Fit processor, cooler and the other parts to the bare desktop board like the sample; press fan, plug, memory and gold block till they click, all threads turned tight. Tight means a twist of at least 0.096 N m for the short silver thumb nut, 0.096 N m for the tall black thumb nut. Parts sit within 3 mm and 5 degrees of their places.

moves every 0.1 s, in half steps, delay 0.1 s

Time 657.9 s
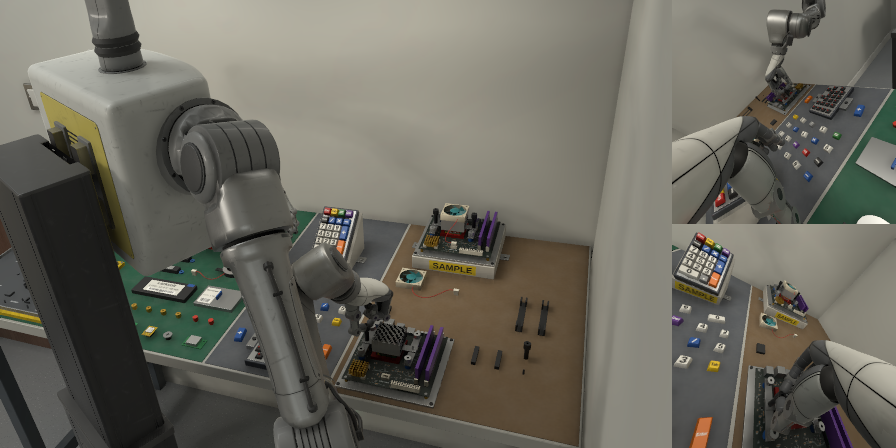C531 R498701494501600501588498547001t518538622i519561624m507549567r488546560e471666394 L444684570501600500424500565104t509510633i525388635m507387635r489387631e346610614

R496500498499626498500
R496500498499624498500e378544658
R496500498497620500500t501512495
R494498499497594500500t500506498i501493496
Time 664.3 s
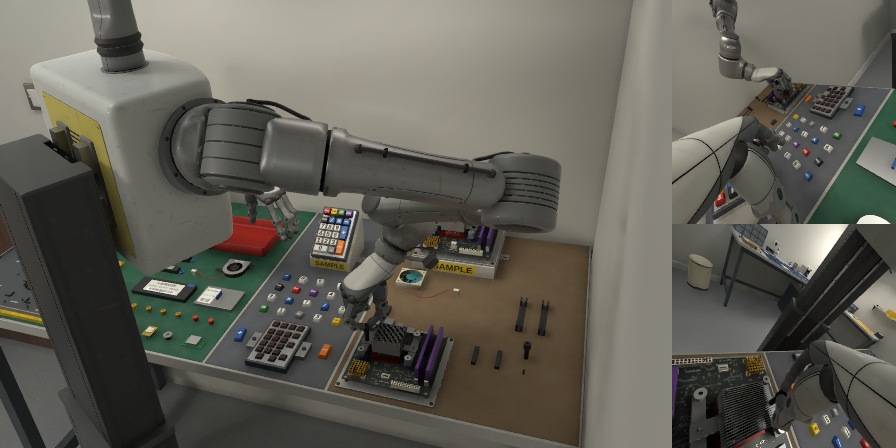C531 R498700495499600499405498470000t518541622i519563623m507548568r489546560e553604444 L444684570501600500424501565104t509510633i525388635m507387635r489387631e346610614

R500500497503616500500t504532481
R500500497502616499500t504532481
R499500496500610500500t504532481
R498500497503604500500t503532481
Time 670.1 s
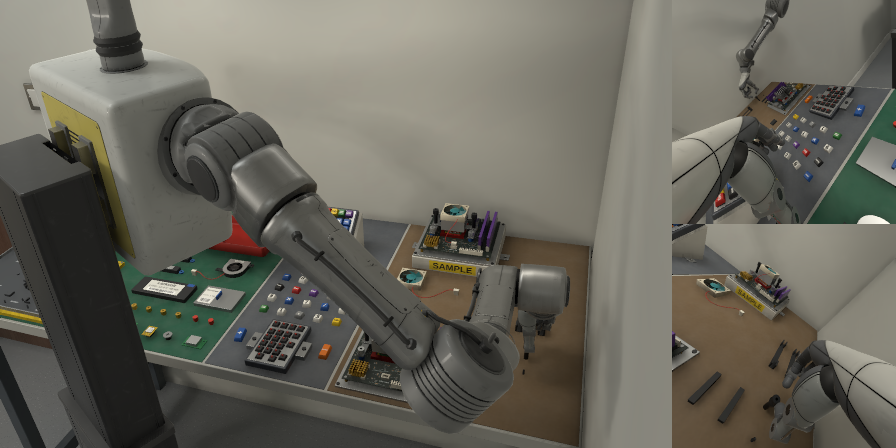C531 R576704484501600502535498594012t516530622i518571624m507547580r489544571e522631387 L444684570500600500424500565104t509510633i525388635m507387635r489387631e346610614

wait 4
R497498500
hold
hold
R497504500500498500500
R498512501
R498516501
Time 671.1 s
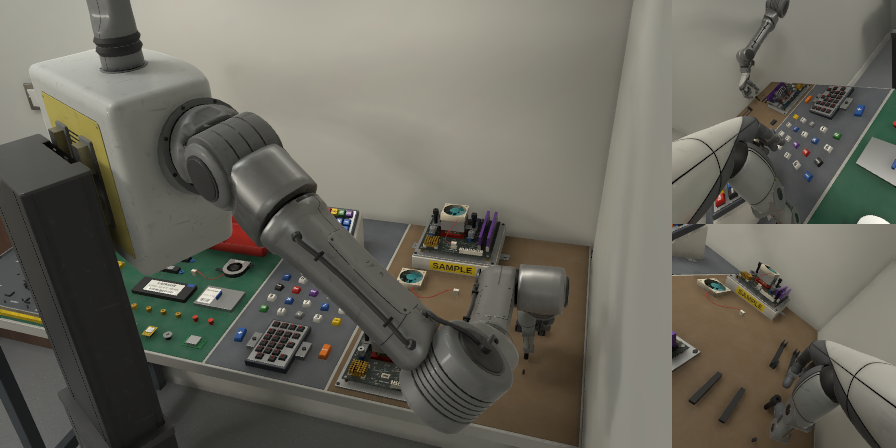C531 R575705484501600502535498594012t516530622i518571624m507547580r489544571e522632387 L444684569500600500424500565104t509510633i525388635m507387635r489387631e346610614

R498516501
R497512500
R499508498t500502500i499499500
Rt501505500i500495500
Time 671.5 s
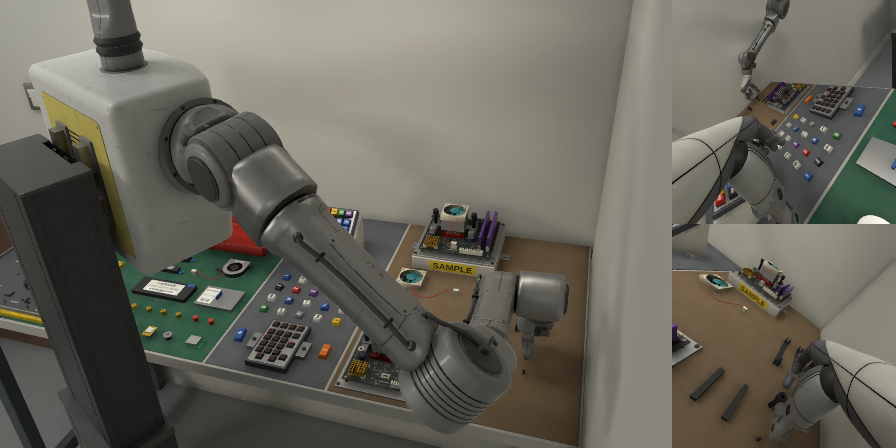C531 R575709484500600502535498594012t516530622i518571624m507547580r489544571e522633389 L444684570500600500424500565104t509510633i525388635m507387635r489387631e346610614

hold
Rt501505500i501495500
Rt501505500i501495500
Rt501505500i501495500
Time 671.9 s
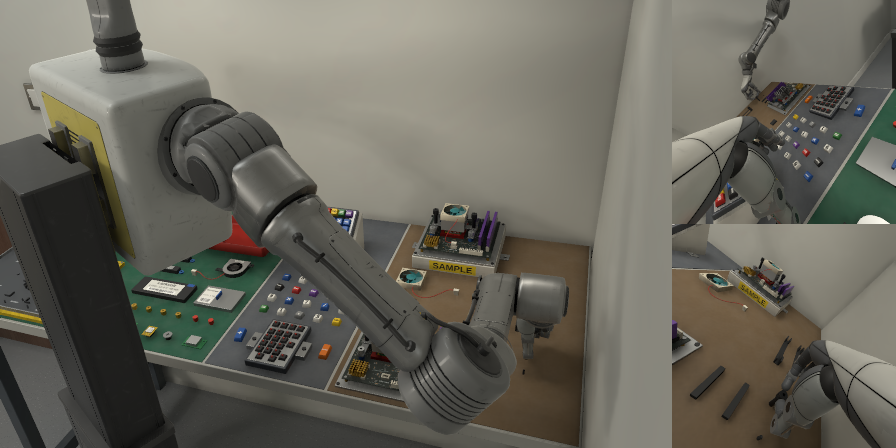C531 R576709484501600502535498594005t517535622i518566624m507547580r489544571e522634389 L444684569500600500424500565104t509510633i525388635m507387635r489387631e346610614

Rt500501500i500499500
Rt500503499i500497498m500500499r500500499
Rt501506497i501494496m500500496r500500497
Rt500508497i501492496
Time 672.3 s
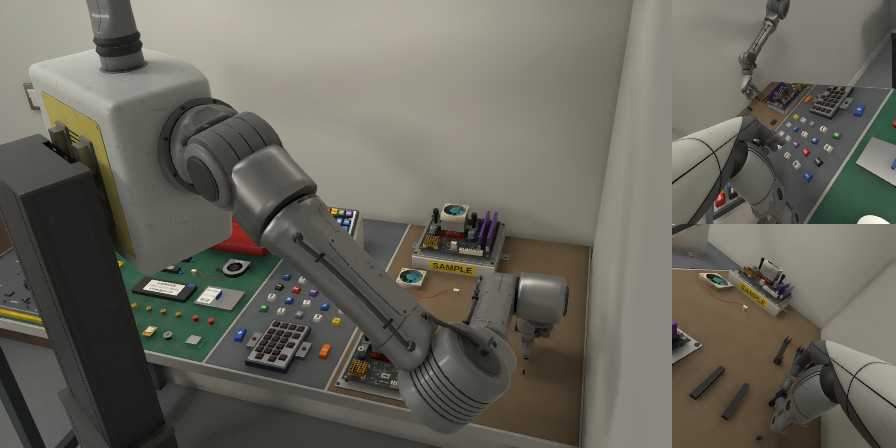C531 R576709484501600502535498594002t517537623i519564624m507547580r489544571e522634389 L444684569500600500424500565104t509510633i525388635m507387635r489387631e346610614

Rt500507497i501493497m500500496r500500497
R497486500t500507498m500500497r500500497
R496474501t500507498m500500497r500500497
R487460499t500507498m500500497r500501497
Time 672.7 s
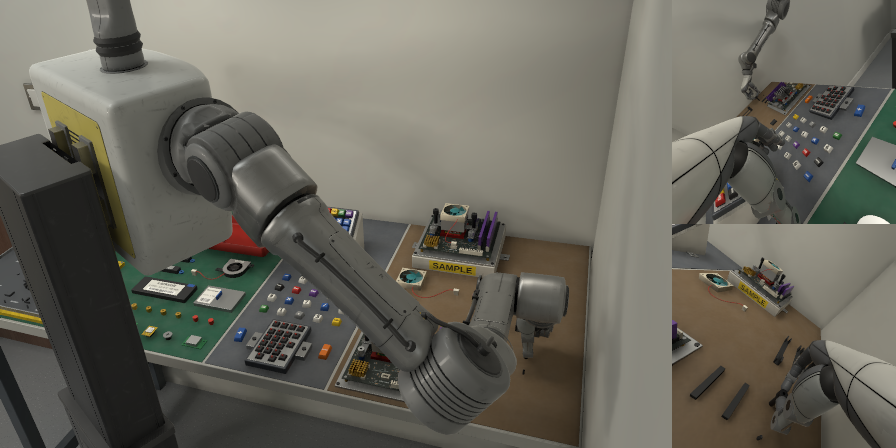C531 R576708484501600502535498594001t518538622i519563623m507547575r489544567e522633389 L444684569500600500424500565104t509510633i525388635m507387635r489387631e346610614

R476450500
R450436499t500507498m500500497r500501497
R430428502500492500500
R418450503500458500500t500507498m500500497r500501498
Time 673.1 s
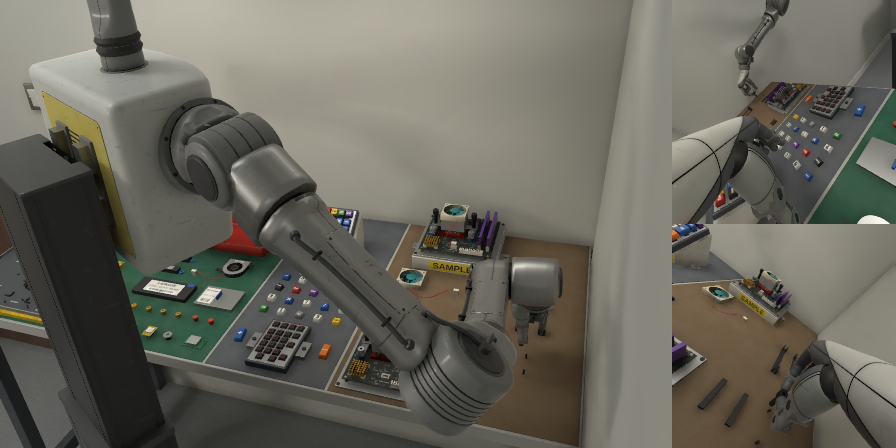C531 R571699484501600502535498594000t518539622i519563623m507547572r489545563e521630384 L444684569500600500424500565104t509510633i525388635m507387635r489387631e346609614

R422480502498420501500e556412499
R440500499498398501500t500507498m500501498r500501499e572412527
R456500500500390503500e566444551
R462496503501386504500e555482566
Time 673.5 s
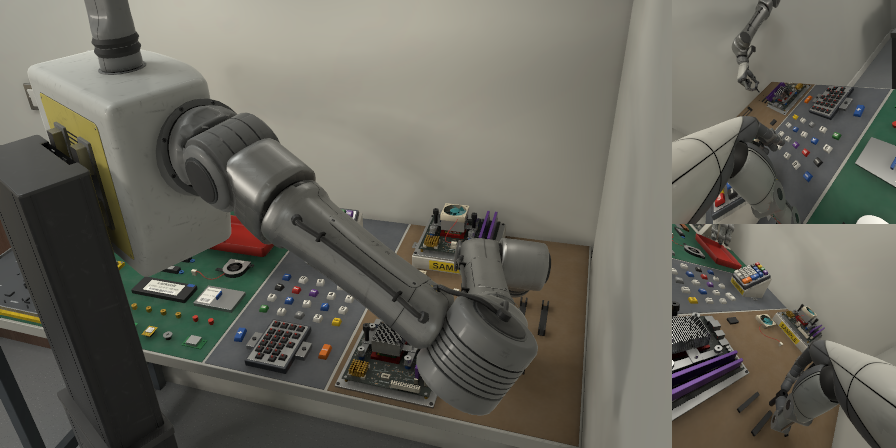C531 R556693484501600501490499599000t518539622i519563623m507547568r489546561e528615382 L443684569500600500424500565104t509510633i525388635m507387635r489387631e346610614

R458494503501382504500
R458494503500380503500t500507498m500501500
R458494503500380503500t500507498
R458498503500380503500t500507497
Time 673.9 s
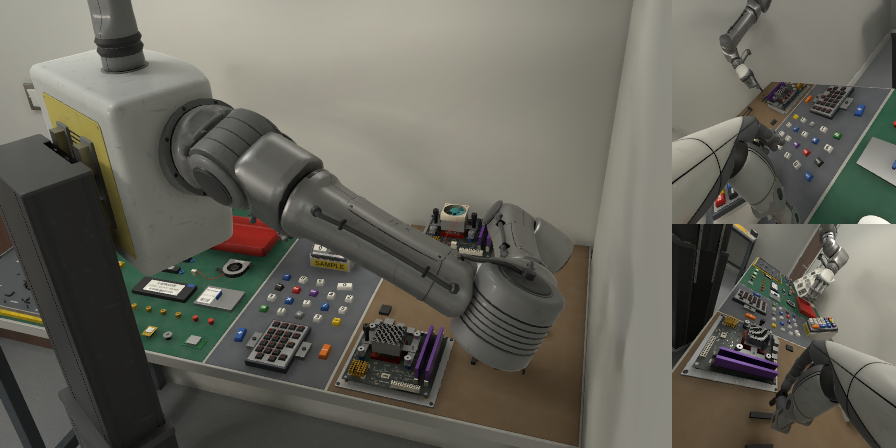C531 R548693484500600501421499561001t518539622i519564623m507548568r489546561e538615396 L444684569500600500424500565104t509510633i525388635m507387635r489387631e346610614

R460498502498380501500t500507497
R460498502498380501500t500507498
R461498504498380501500t500506498
R459498505497380500500t500506498e530486592
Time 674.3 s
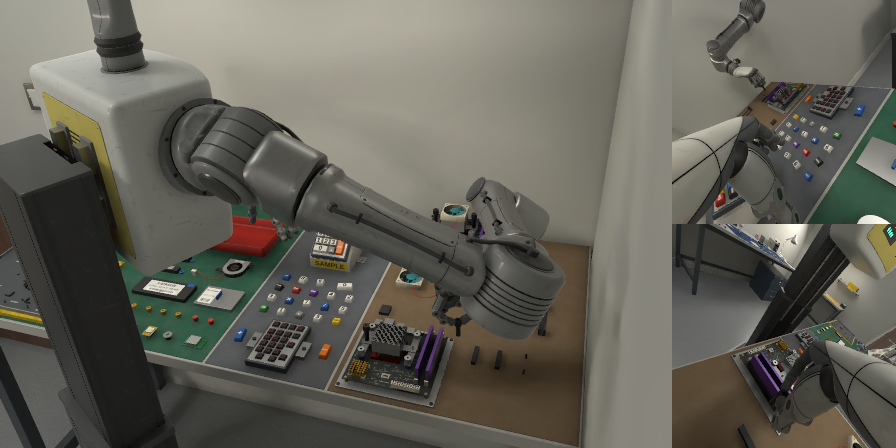C531 R540693485499600501402499482001t518539622i519564623m507549568r489546561e543619413 L444684570500600500424500565104t509510633i525388635m507387635r489387631e346610614

R458498503497382500500t500506498e542448598
R460498502497382500500t500506498e542432598
R458498501497382500500t500506498e532438595
R458498501497382500500t500506498e525438596
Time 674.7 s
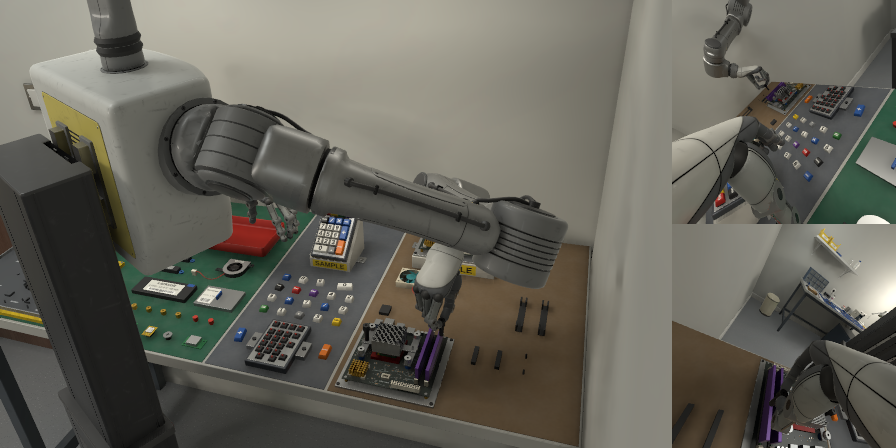C531 R532693485499600499447499415001t518539622i519564623m507549568r489546561e550611430 L444684570500600500424500565104t509510633i525388635m507387635r489387631e346610614

R460498499498382501500t499506498e518440596
R462498498498384501500t499506498e511442596
R460502497500388500500t499506498e502448595
R468514496500410500500t499506498e495474575
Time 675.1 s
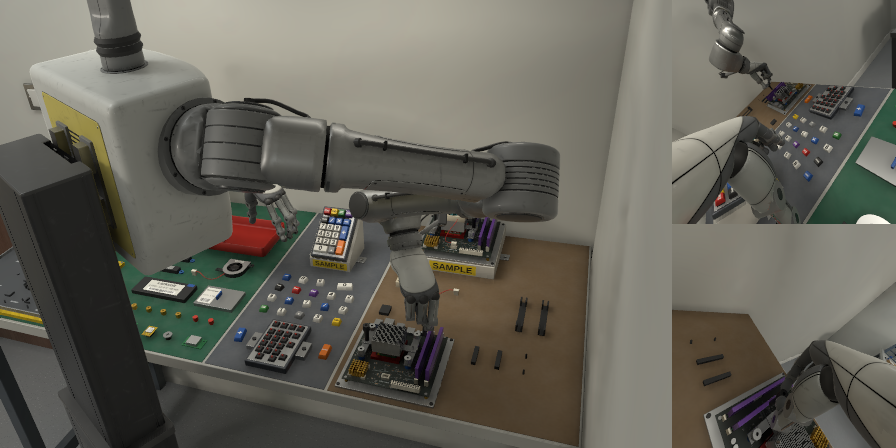C531 R523693486501600498537498407001t518539622i519564623m507549568r489546561e554597454 L444684570500600500424500565104t509510633i525388635m507387635r489387631e346610614

R478526496500436500500t499506498
R488526497500468500500t499506498
R495516496500488500500t499506498
R499510496t499506498
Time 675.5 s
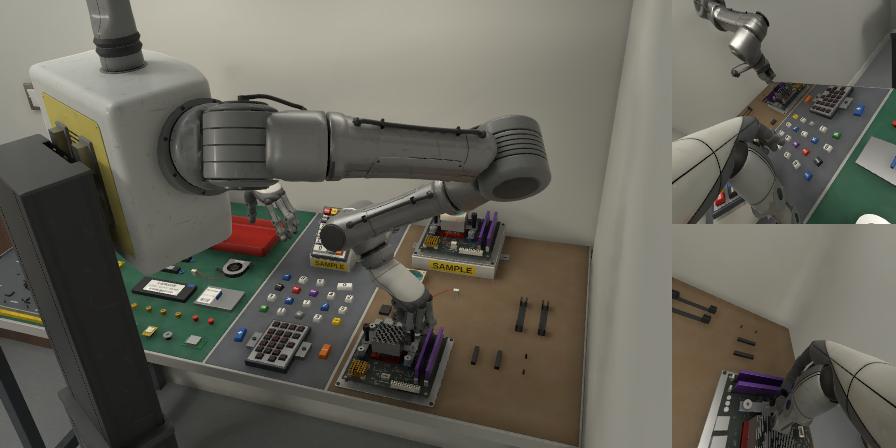C531 R519697486501600498570498428001t518539622i519564623m507549568r489546561e553598460 L444684570501600500424501565104t509510633i525388635m507387635r489387631e346610614

Rt499506498
Rt499506498
R499500498t499506498
Rt499506498
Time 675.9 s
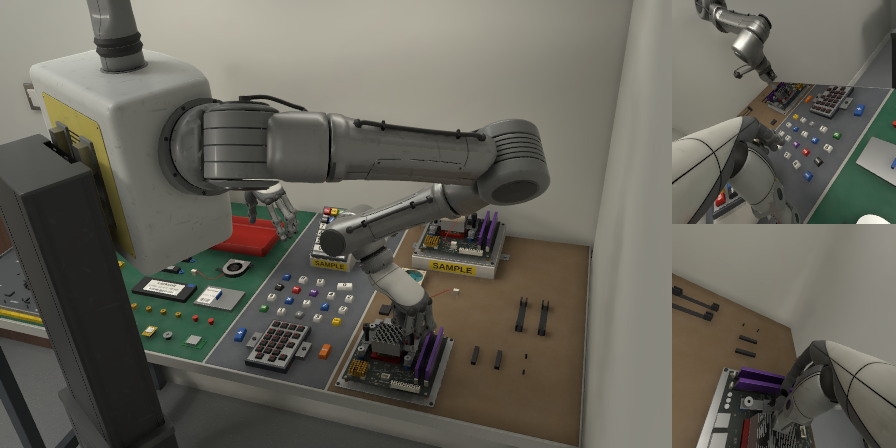C531 R519698486501600498570498429001t518539622i519564623m507549568r489546561e553599460 L444684570501600500424500565104t509510633i525388635m507387635r489387631e346610614

Rt499506498
Rt499506498
Rt499506498
Rt499506498
Rt499506498
R500498497t499506498
Rt499506498
Rt499506498
R500500497t499506498
Rt499506498
Rt499506498
R499500498499500498500t499506498
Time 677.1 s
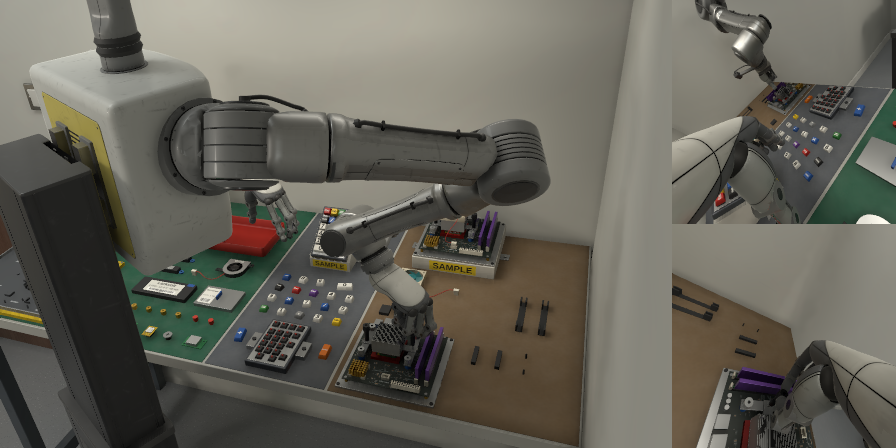C531 R520698486501600498570498429001t518539622i519564623m507549568r489546561e553599460 L444684570501600500424500565104t509510633i525388635m507387635r489387631e346610614

R499502498498500494500t499506498
R497506500499500491500t499506498
R497510500t499506498
R499512498t499506498
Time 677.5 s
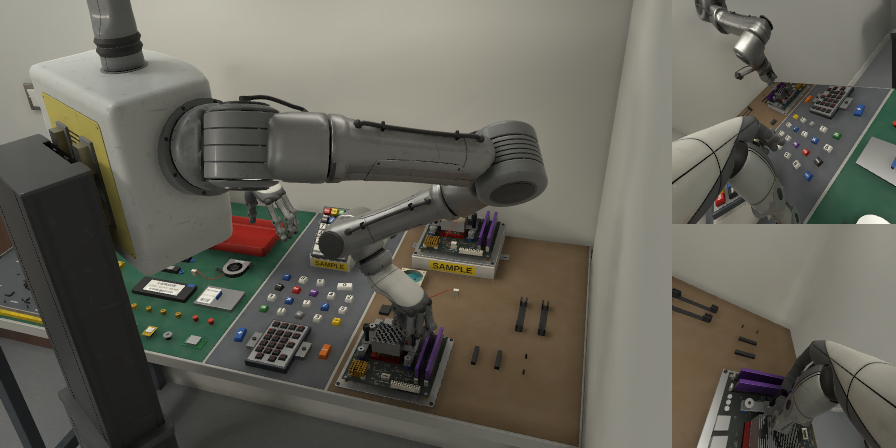C531 R520699486505600497570495429001t518539622i519564623m507549568r489546561e552600461 L444684570501600500424500565104t509510633i525388635m507387635r489387631e346610614

R499508496t499506498
R499504496t499506498
Rt499507498
Rt499507498
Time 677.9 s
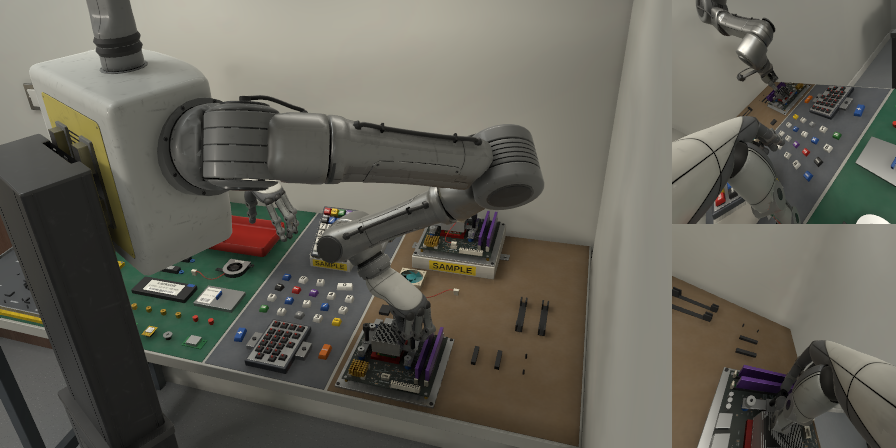C531 R520701486506600497570494429001t518539622i519563623m507549568r489546561e551602462 L443684570501600500424501565104t509510633i525388635m507387635r489387631e346610614

Rt499507498
Rt499507498
R500500497500522500500t499510497i502490496
R500500500500568500500t499511496i502489495
R500500500500606500500t499512496
R500500500501622502500t500512496
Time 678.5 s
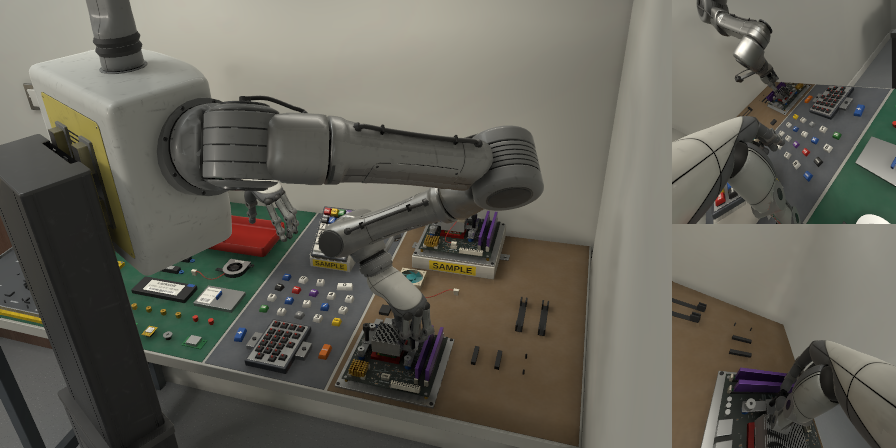C531 R520701486505600496555494417001t518539622i519563623m507549568r489546561e552602461 L443684570501600500424501565104t509510633i525388635m507387635r489387631e346610614

R500500500501624502500t499512496
R501500502501626502500t499512496
R503500500501626502500t499512496
R502498499501626502500t499511496e505496415
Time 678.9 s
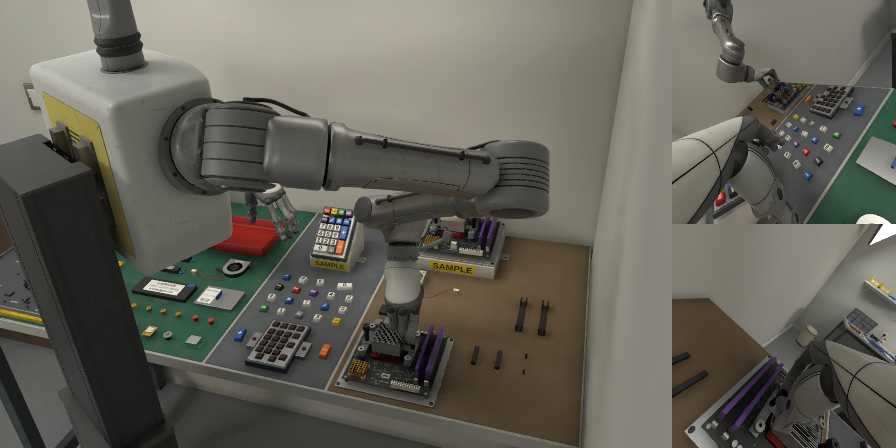C531 R519701486501600494473495404001t518539622i519563623m507549568r489546561e553603451 L444684570501600500424501565104t509510633i525388635m507387635r489387631e346610614

R502498499503626500500t499511496i502489495
R503500498503626500500t499511496e497488398
R503500498503624500500t499511496
R503498498503624500500t499512496
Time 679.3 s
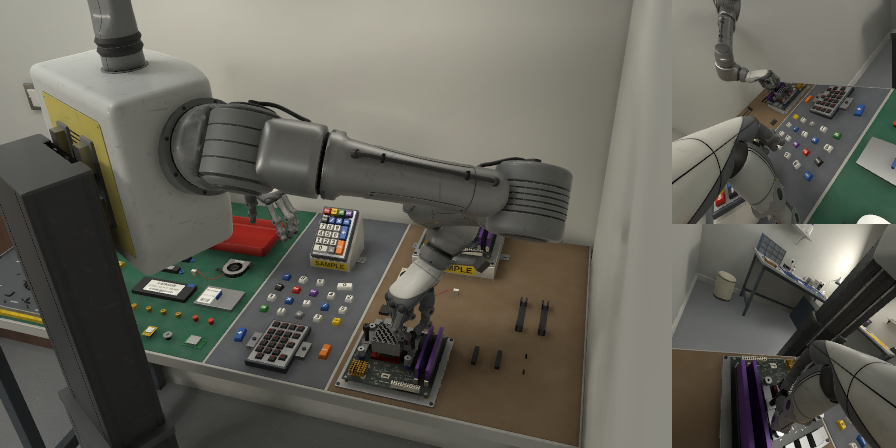C531 R520701487497600496409496459001t518539622i519563623m507549568r489546561e553601433 L444684570501600500424501565104t509510633i525388635m507387635r489387631e346610614

R502500496503626500500t499511496e479476386
R504500495502626499500t499511496
R504500495502618499500t499511496
R502500496503598498500t499511496
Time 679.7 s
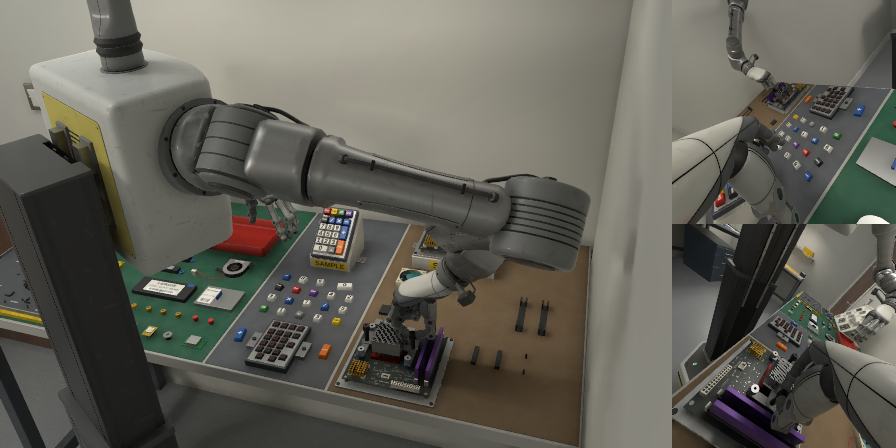C531 R520701486496600499410497544000t518539621i519563623m507549568r489546561e550597411 L444684569501600500424501565104t509510633i525388635m507387635r489387631e346609614

R500500497504582499500t499511496e455524411
R499498498504576499500t499510497
R498498497504576499500t499511496
R496498498503576498500t499511496
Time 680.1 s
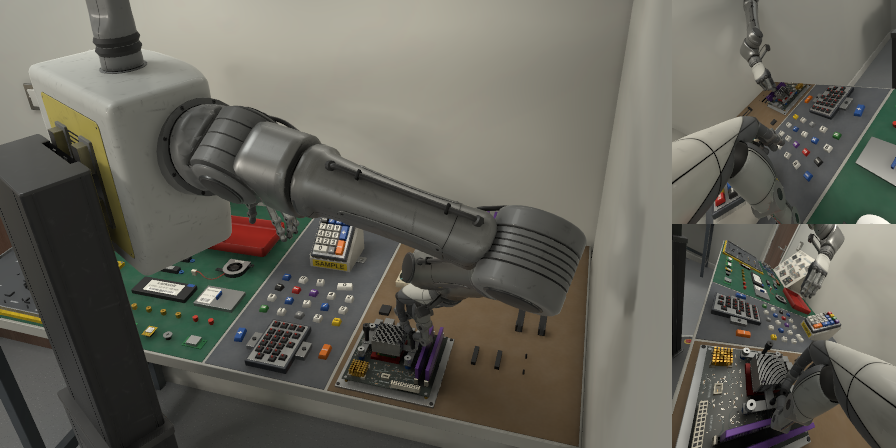C531 R521701486497600501453498588000t518539621i519563623m507549568r489546561e541600394 L444684570501600500424501565104t509510633i525388635m507387635r489387631e346610614

R498500497503578498500t499511496
R497500500500592497500t499511496
R497500500500610497500t499511496
R498498497500624497500t499512495
